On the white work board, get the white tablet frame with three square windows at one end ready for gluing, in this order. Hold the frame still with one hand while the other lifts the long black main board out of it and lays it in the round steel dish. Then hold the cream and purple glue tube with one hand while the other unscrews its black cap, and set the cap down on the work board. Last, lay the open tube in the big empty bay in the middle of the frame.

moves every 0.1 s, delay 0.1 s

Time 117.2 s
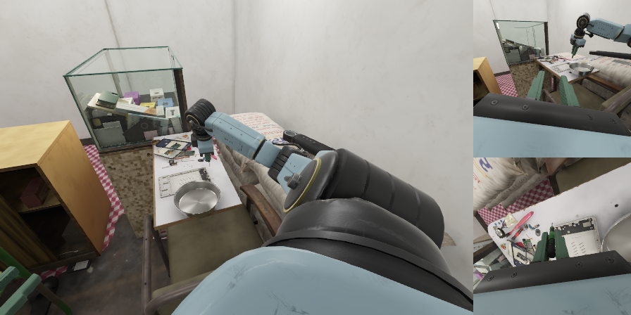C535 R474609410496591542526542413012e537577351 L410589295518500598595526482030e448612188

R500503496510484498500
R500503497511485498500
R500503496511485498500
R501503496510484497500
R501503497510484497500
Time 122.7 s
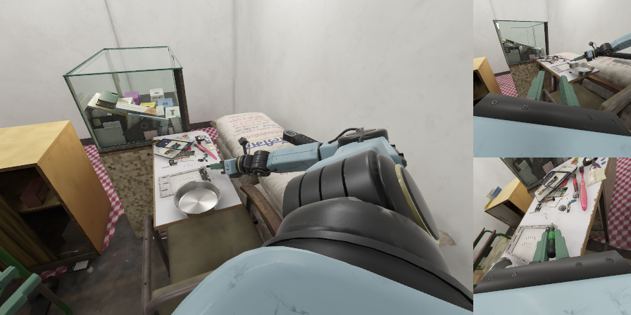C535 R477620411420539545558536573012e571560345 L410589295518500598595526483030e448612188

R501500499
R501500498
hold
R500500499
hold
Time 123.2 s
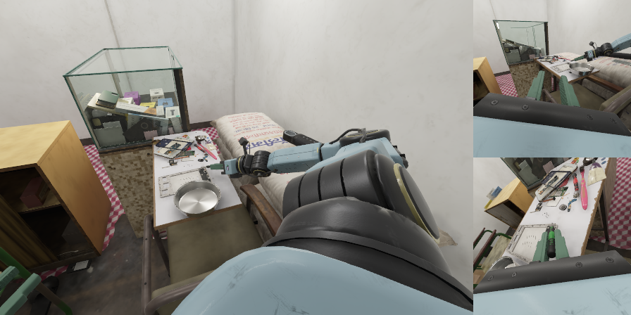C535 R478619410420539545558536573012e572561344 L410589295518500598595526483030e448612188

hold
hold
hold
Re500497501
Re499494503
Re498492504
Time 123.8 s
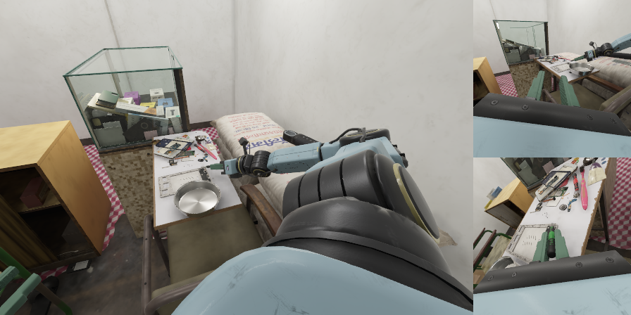C535 R477619410420539545558536573012e572559345 L410588295518500598595526483030e448612188

R501500499e498492504
R501499500e498492504
R498494500498502498500e503499498
R497489499496504495500e509513489
R496487498494507493500e509536479
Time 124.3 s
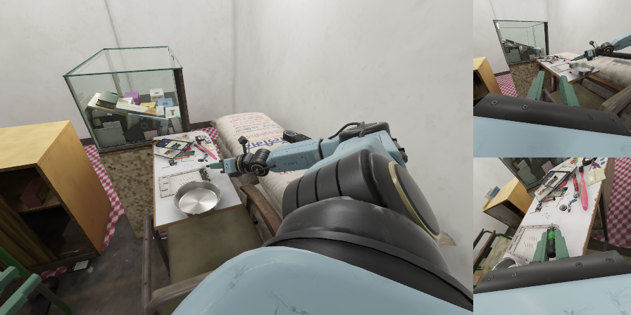C535 R477617410423543546562536570012e573559344 L410589295518500598595526483030e448612188

R493490497492509491500
R492491500491511489500
R493492500490511488500
R493492500489512488500
R492493500490512488500
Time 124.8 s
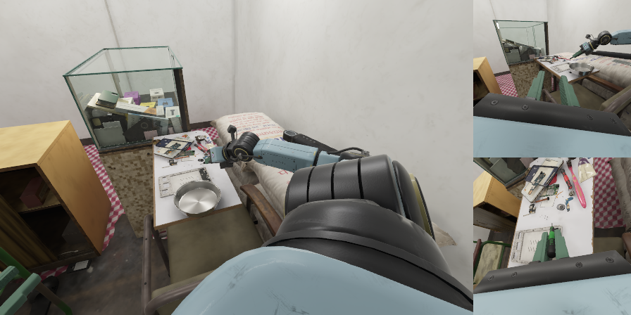C535 R473612409443565550581532550012e567572342 L410588295518500598595526483030e448612188

R491493501490510488500
R491493502489509488500
R492494503490505488500
R494495505490501488500e474478519
R494496506490497488500e471491514
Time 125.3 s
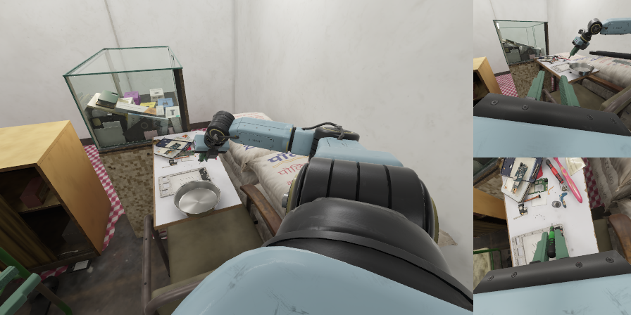C535 R469609411466584542592520533012e554561354 L410588295518500598595526483030e448612188

R493496507490493488500
R492497507490490488500
R491497507490489489500
R490498506490489489500
R490498507490489489500
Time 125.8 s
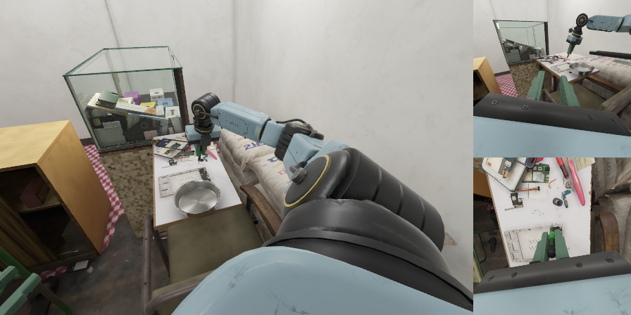C535 R464607415483597517587507548012e533564358 L410588295518500598595526483030e448612188

R490499507491490489500
R490499506492490489500
R491500506493491490500
R494500505494493493500
R497499502496496496500
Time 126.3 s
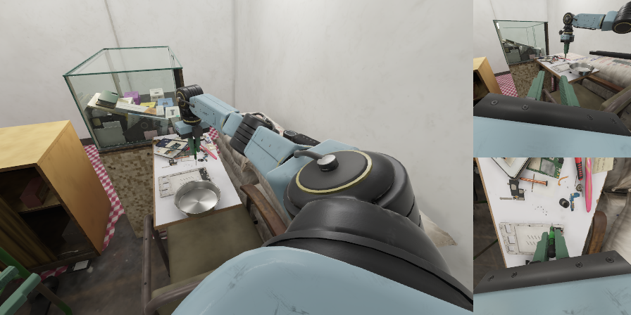C535 R460607417498600501579501561012e507557358 L410588295518500598595526483030e448612188

R499499501499499498500
hold
hold
hold
R501506498500500500500
R501510497
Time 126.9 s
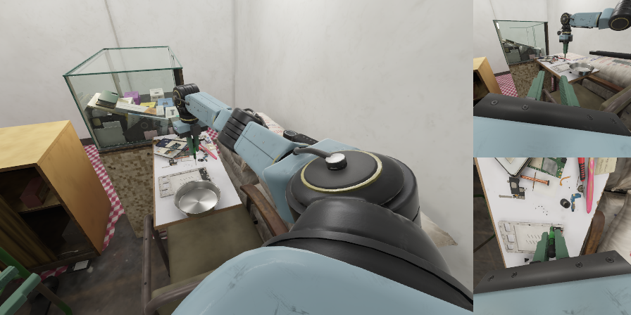C535 R460607417500600500579500561012e505556357 L410588295518500598595526483030e448612188

R501508497
R501503497
R501501497
R501500498
R501500498
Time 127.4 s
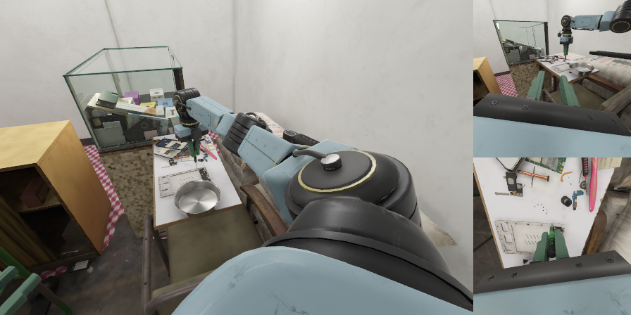C535 R460610416500600500579500562012e507558357 L410588295518500598595526482030e448612188

R501500498
R501500498
R501500498
hold
hold
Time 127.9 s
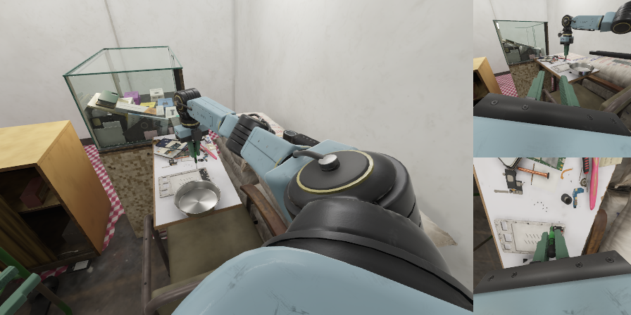C535 R461610415500600500579500562012e509559357 L410588295518500598595526483030e448612188

hold
R502493497500502500500
R504488495500506500500
R508491490500511500500
R511498485499514500500
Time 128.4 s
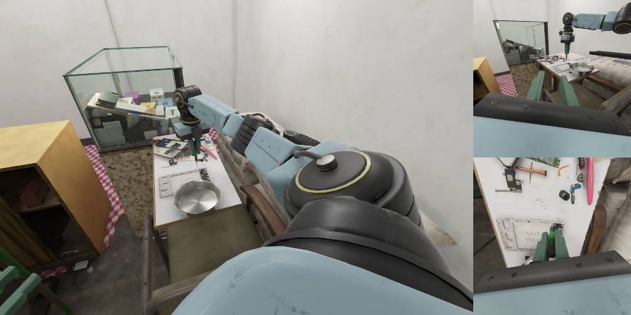C535 R463607412500600501584500554012e514560358 L410588295518500598595526483030e448612188

R513501483499516500500
R513500482499517500500
R513500481499518500500
R513501482499518500500
R513501482499517500500e523505497
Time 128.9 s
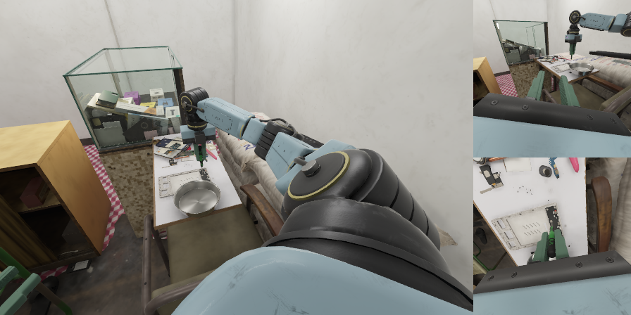C535 R470607402500600500598500521012e529563358 L410588295518500598595526482030e448612188

R513500482500517500500e522504497
R513500483500517499500
R511501485499515500500
R509501488499512500500
R507500491499512500500
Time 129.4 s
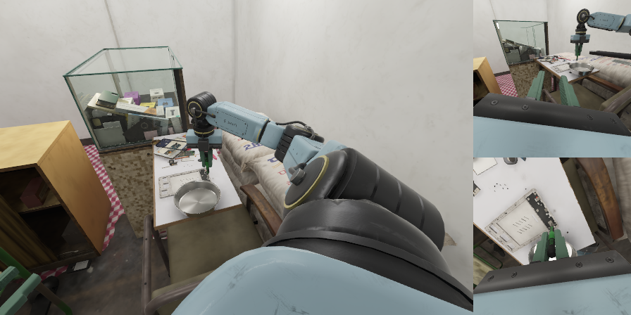C535 R476607394500600500600500496012e540564357 L410589295518500598595526482030e448612188

R504500495500526500500
R501500498500542500500e502499500
R500501500499549500500
R500500501499551500500
R500501500499551499500e499500500
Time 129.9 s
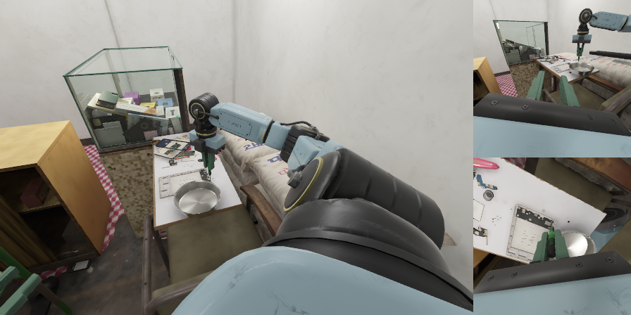C535 R477608393499600500571500429012e541565356 L410589295518500598595526483030e448612188

R500500500500551499500
R500499500500551500500
R500500500500547500500
R500500500500529500500
hold
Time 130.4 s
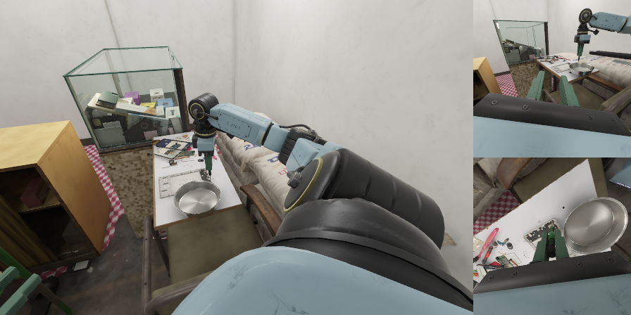C535 R477607393500600501496500400012e540566356 L410589295518500598595526483030e448612188

R500500500500501500500
hold
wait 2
R499502500
R499505500
R499504500
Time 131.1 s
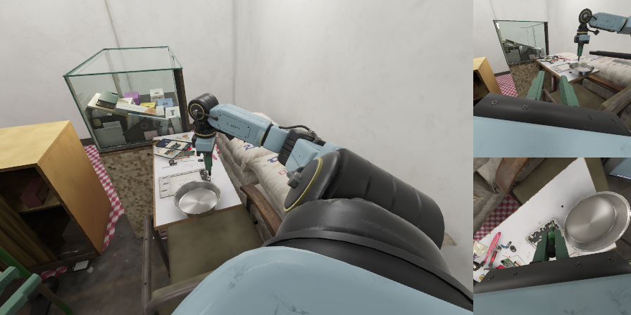C535 R477609393500600501495501400012e540567355 L410589295518500598595526483030e448612188

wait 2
R500500500
R500501500
hold
R500501500
R500501500
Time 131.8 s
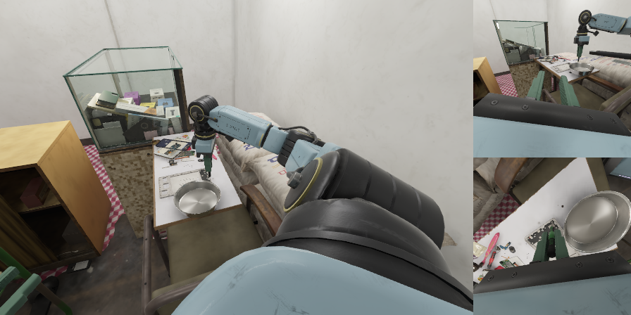C535 R476609393500600501495501400012e540567355 L410589295518500598595526483030e448612188

R500501500
hold
hold
R500499500
R501498500
hold
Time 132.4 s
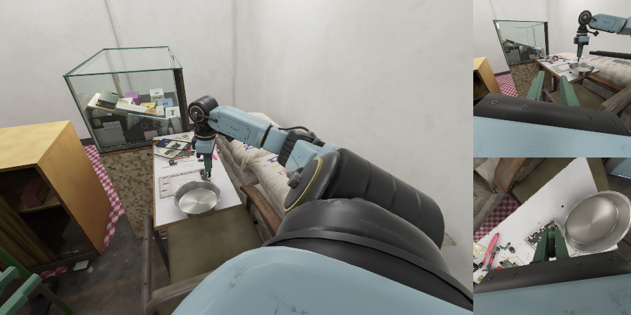C535 R477609393500600501495501400012e540567355 L410589295518500598595526483030e448612188

R500500500
R500502500
R500502500
R500501500
hold
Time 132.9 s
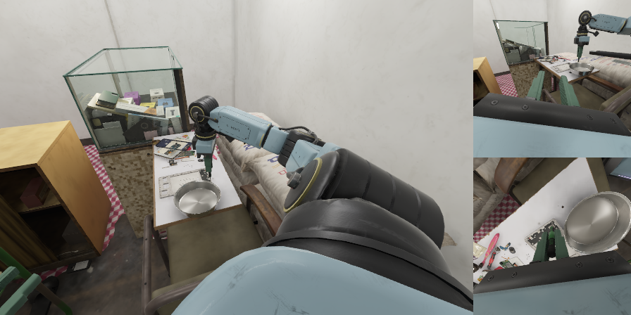C535 R477610393500600500495500400012e540567355 L410589295518500598595526483030e448612188

hold
hold
R500498500
hold
R500500500
R500502500
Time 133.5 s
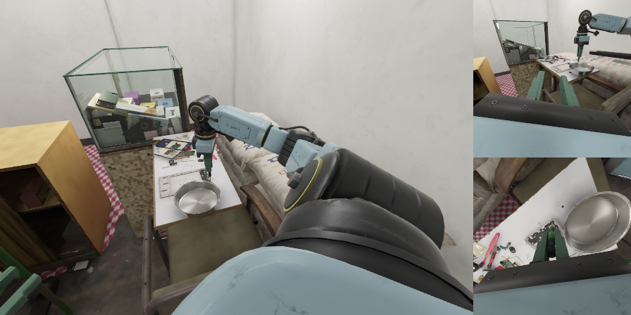C535 R477609393500600501495501400012e540567355 L410589295518500598595526483030e448612188

hold
hold
hold
R500501500500490500500
R500501500500471500500
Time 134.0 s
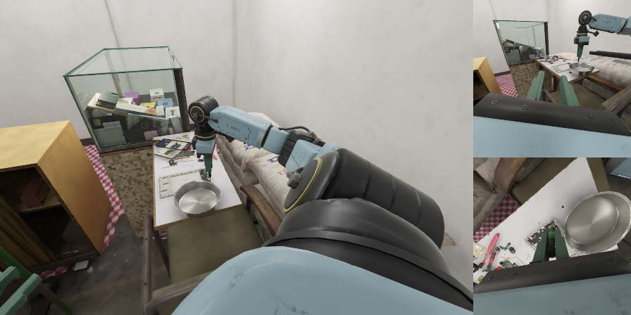C535 R477610393500600500507501400012e540567355 L410589295518500598595526483030e448612188

R499501500500458500500
R500502500500454500500
R500502500500453500500
R500502500500453500500
R500501500500454500500
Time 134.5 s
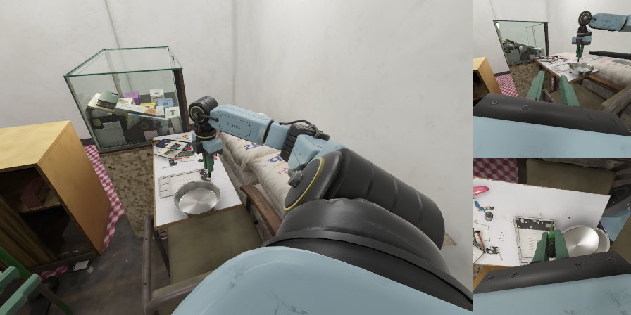C535 R476610393500600500575500434012e541563357 L410589295518500598595526483030e448612188

R500502500500454500500
R500502500500453501500
R500501500500453501500
R500501499500454500500
R500502499500454500500
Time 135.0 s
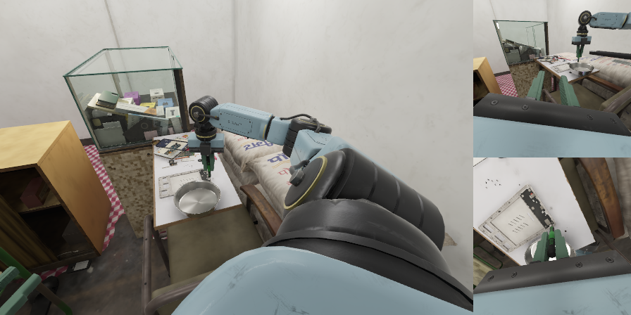C535 R477610393500600500599500516012e542560358 L410589295518500598595526483030e448612188

R500502500500453500500
R500501500500453500500
R500501500500453500500
R500502500500453501500
R500502500500454501500
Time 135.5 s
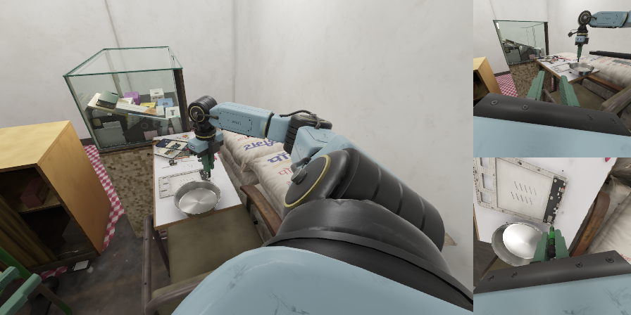C535 R477610393500600500550500587012e543557358 L410589295518500598595526483030e448612188

R500501500500454500500
R500502500500454500500
R500502500500454500500
R500502500500453500500
R500502500500453500500
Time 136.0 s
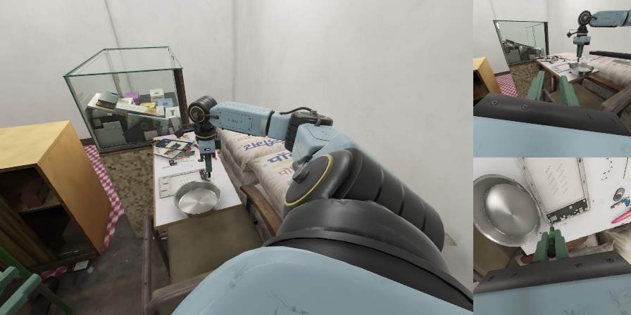C535 R476610393500600500465500594012e543556359 L410589295518500598595526483030e448612188

R500502500500454500500
R500503500500453500500
R500503500500453500500
R501503500500454500500
R501503500500453500500
